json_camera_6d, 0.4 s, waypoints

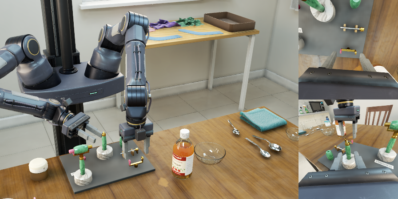R -201 141 1306, 85 45 -29, -47 39 -79, 34. L -47 189 1234, -2 89 45, 90 -18 40, 68. Base. Camera 794, 2 -89 -45
{"right": {"position": [-0.201, 0.141, 1.306], "rotation": [0.247, -0.805, -0.540, -0.473, 0.386, -0.792], "gripper": 0.034}, "left": {"position": [-0.047, 0.189, 1.234], "rotation": [-0.437, -0.410, 0.801, 0.899, -0.181, 0.398], "gripper": 0.068}, "base": [0.000, 0.000, 0.000]}

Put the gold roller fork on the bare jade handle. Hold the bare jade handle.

{"right": {"position": [-0.170, 0.157, 1.296], "rotation": [0.247, -0.805, -0.539, -0.473, 0.386, -0.792], "gripper": 0.034}, "left": {"position": [-0.048, 0.222, 1.251], "rotation": [-0.437, -0.410, 0.801, 0.899, -0.181, 0.398], "gripper": 0.066}, "base": [0.000, 0.000, 0.000]}
